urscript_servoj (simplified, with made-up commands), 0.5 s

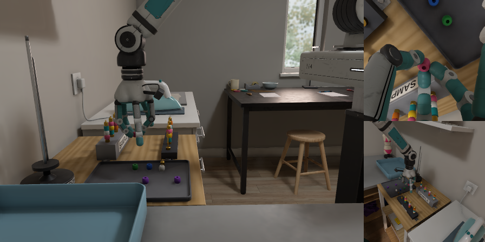R joints 9 49 87 0 43 1, 656 -97 96, 1 0 -100, 98 -19 1, 13, tips 0 -14 146, 95 -31 143, 8 12 146, -9 12 146, -94 -30 143. Torso joints 748. Base. Camera 632 669 313, -14 -96 -24, -99 15 -2
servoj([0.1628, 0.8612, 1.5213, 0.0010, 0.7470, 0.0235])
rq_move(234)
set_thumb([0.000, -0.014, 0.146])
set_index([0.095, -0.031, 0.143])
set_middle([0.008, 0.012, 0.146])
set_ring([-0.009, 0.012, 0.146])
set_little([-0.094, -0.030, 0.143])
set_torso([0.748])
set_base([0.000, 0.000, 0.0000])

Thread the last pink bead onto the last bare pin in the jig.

servoj([0.2604, 0.6679, 1.8292, -0.0033, 0.6443, -0.1035])
rq_move(255)
set_thumb([0.000, -0.008, 0.142])
set_index([0.092, -0.030, 0.145])
set_middle([0.005, 0.007, 0.143])
set_ring([-0.005, 0.007, 0.142])
set_little([-0.089, -0.028, 0.145])
